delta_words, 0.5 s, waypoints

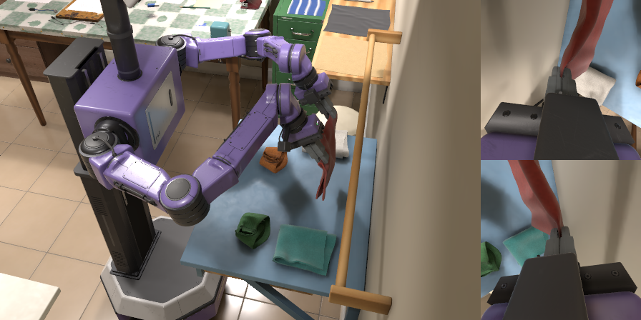R 189 845 873, 56 82 -15, 79 -58 -21, 5. L 236 845 1058, 56 82 -14, -79 58 21, 5. Base. Camera 1865, -2 70 72, 100 3 0

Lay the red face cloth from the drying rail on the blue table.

R right 65 down 94 near 19 tipleft 1 close 1 L right 66 down 94 near 18 tipleft 1 close 1 B500500500
